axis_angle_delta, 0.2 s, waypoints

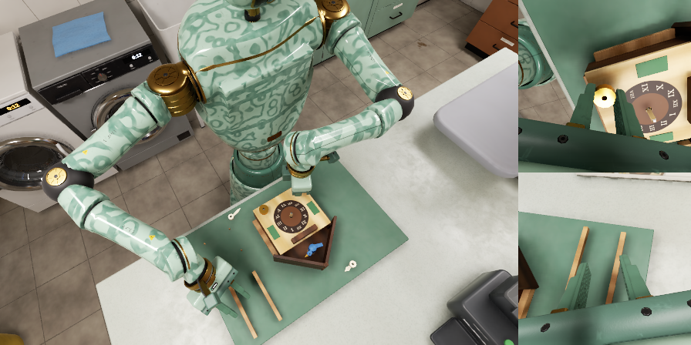R 547 -357 97, 60 25 -76, 39 -92 0, 39. L 372 -61 102, 0 0 -100, 86 -50 0, 25. Base. Camera 616 -284 808, -43 19 -88, 52 85 -7

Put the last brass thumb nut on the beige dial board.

right position: 0.0 0.0 0.0
left position: -0.1 0.0 -0.4; rotation: 0.28 -0.96 0.06 0.4; gripper: 0.0
base: 0.0 0.0 0.0
